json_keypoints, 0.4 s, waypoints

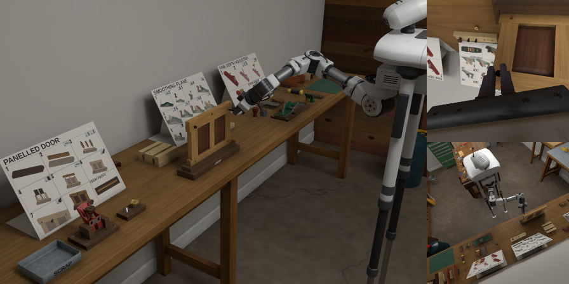R 795 226 222, 71 -23 -67, -1 94 -34, 10. Base. Camera -194 1904 931, 51 -76 -41, -83 -55 0
{"arm": {"points": [710.0, 253.9, 301.5, 795.2, 211.6, 226.8, 794.9, 240.2, 216.5]}, "base": [0.0, 0.0, 0.000]}

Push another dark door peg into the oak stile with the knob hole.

{"arm": {"points": [718.7, 254.0, 301.8, 803.9, 216.3, 225.4, 803.7, 235.6, 218.4]}, "base": [0.6, 0.0, 0.000]}
